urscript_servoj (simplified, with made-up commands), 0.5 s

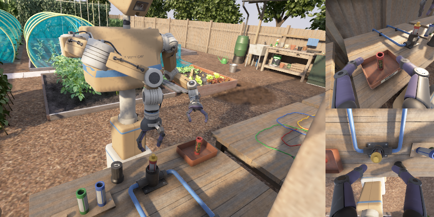R joints 95 2 -116 72 -66 12 -101, 432 -109 222, 1 0 -100, -13 -99 0, 59, tips 0 -39 147, 0 37 147. L joints -31 26 19 104 -45 9 105, 329 306 180, 77 -54 -34, -58 -81 0, 80, tips 0 48 146, 0 -48 147. Torso joints 725. Base. Camera 973 -485 730, -70 56 -44, 60 80 6
right: servoj([1.6529, 0.0337, -2.0319, 1.2572, -1.1491, 0.2039, -1.7579])
right: rq_move(135)
right: set_thumb([0.000, -0.039, 0.147])
right: set_index([0.000, 0.037, 0.147])
left: servoj([-0.5451, 0.4463, 0.3346, 1.8172, -0.7779, 0.1657, 1.8326])
left: rq_move(93)
left: set_thumb([0.000, 0.048, 0.146])
left: set_index([0.000, -0.048, 0.147])
set_torso([0.725])
set_base([0.000, 0.000, 0.0000])

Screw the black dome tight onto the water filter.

right: servoj([1.6788, 0.3744, -2.1240, 1.8389, -1.0470, -0.0376, -2.1183])
right: rq_move(119)
right: set_thumb([0.000, -0.042, 0.146])
right: set_index([0.000, 0.042, 0.147])
left: servoj([-0.5435, 0.4476, 0.3347, 1.8145, -0.7785, 0.1664, 1.8334])
left: rq_move(92)
set_base([0.000, 0.000, 0.0002])
